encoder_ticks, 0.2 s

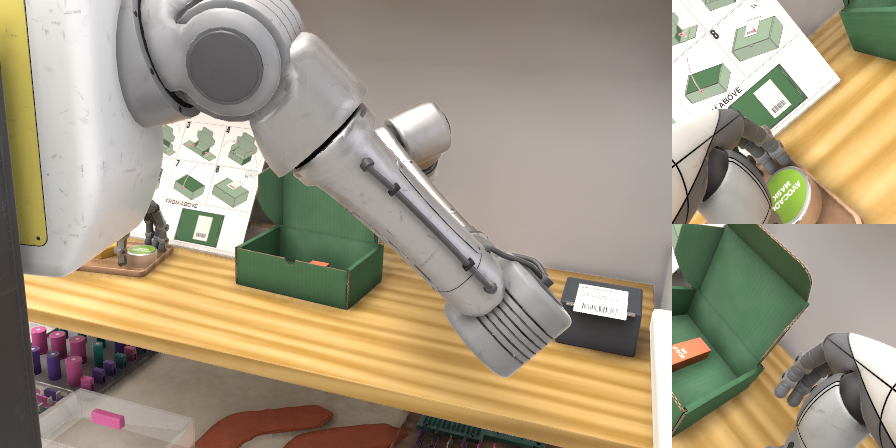R joints 10 45 -14 124 28 -74 31, 588 -347 152, 13 2 -99, 99 11 13, 48, tips 13 19 134, 25 83 136, 7 83 135, -12 84 132. L joints 76 47 -119 92 11 -27 107, 685 155 29, 3 -1 -100, -94 35 -3, 74, tips 11 -5 134, 25 -95 136, 7 -94 135, -12 -95 131. Torso joints 830. Base. Camera -566 -444 540, 93 16 -31, 18 -98 3
2159,2559,1887,3461,2363,1212,2403,48,13,19,134,25,83,136,7,83,135,-12,84,132,2917,2580,690,3098,2172,1736,3264,74,11,-5,134,25,-95,136,7,-94,135,-12,-95,131,830,0,0,2048

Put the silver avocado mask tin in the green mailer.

2159,2559,1887,3461,2363,1212,2402,48,13,19,134,25,83,136,7,83,136,-12,83,132,2913,2579,694,3096,2168,1735,3264,69,11,-7,134,25,-92,136,7,-89,135,-12,-90,131,830,0,0,2048
